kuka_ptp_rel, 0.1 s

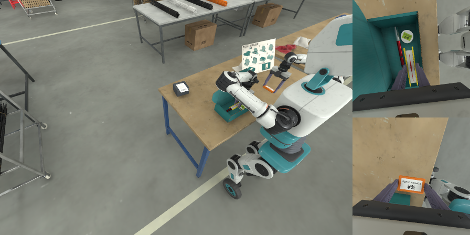R joints 100 79 -96 128 -81 86 -41, 340 -291 927, 0 13 -99, -100 0 0, 89. L joints 109 18 -111 111 -78 70 -3, 371 37 895, 0 0 -100, -100 1 0, 29. Torso joints 338. Base. Camera -42 863 1721, 53 -34 -78, -54 -84 -1

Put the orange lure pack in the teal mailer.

R: GRIP(79.3)
L: PTP_REL {A1 -0.85, A2 0.15, A3 -0.75, A4 0.11, A5 -1.15, A6 -0.71, A7 0.13}
L: GRIP(0.3)
